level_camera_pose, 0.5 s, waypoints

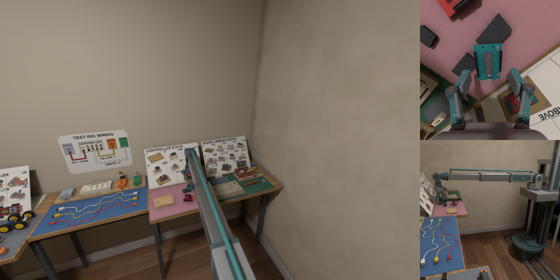R -139 767 1052, 2 100 -5, -91 4 41, 68. Base. Camera 1623, 0 38 92, 100 0 0
R465692513502600495409504541068 B500500500

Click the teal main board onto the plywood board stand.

R466699512
